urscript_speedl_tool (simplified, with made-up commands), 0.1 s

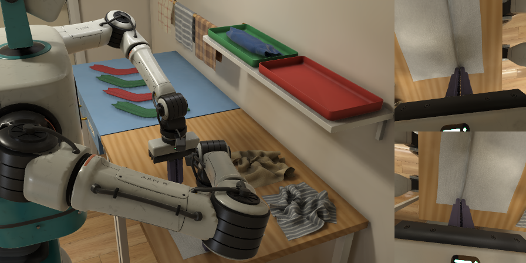R 30 760 786, -2 100 4, 92 0 39, 2. L -56 760 989, 2 100 -4, -92 0 -39, 4. Base. Camera 1554, 0 50 87, 100 0 0

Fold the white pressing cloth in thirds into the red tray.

right: speedl(in_tool([-0.001, 0.011, -0.010, 0.00, 0.00, 0.00]), a=5)
right: rq_move(245)
left: speedl(in_tool([0.006, -0.003, -0.010, -0.03, 0.07, 0.08]), a=5)
left: rq_move(255)
set_base([0.000, 0.000, 0.00])
